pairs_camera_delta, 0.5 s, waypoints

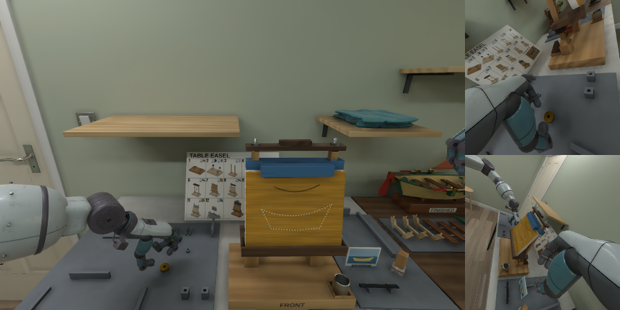R 511 33 441, -17 88 44, -81 -38 45, 34, tips 21 31 153, 33 85 154, 9 86 154. L -226 328 674, -1 94 35, -71 24 -66, 23, tips 24 -28 133, 25 -89 135, 9 -54 92. Base. Head 0 20. Camera 1389, 0 -94 -34

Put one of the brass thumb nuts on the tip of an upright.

R: position x=+0 y=+0 z=+1 grip=-1 thumb thumb_x=+0 thumb_y=+0 thumb_z=+0 index index_x=+0 index_y=-1 index_z=+0 | L: position x=+5 y=+42 z=+14 rotation rx=-0.6 ry=-0.3 rz=-0.6 grip=+1 thumb thumb_x=+0 thumb_y=+0 thumb_z=+0 index index_x=+0 index_y=+0 index_z=+0 middle middle_x=+0 middle_y=+0 middle_z=+0 | base forward=+0 left=+0 turn_left=+0.0 | head pan=-0.1 tilt=+0.1
